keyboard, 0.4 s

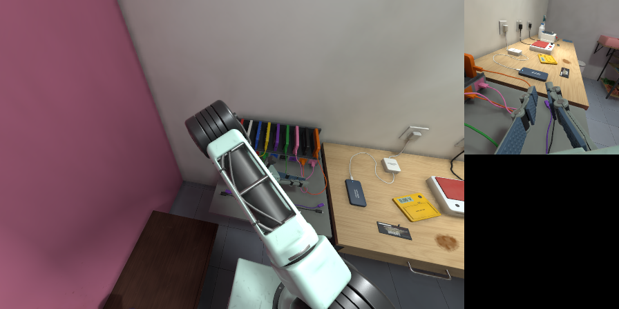R 284 647 410, 96 27 -2, 9 -41 -91, 19. Base. Camera 786, 0 76 65, 100 0 0

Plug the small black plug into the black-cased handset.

> d44 f26 s34 i11 e9 j7
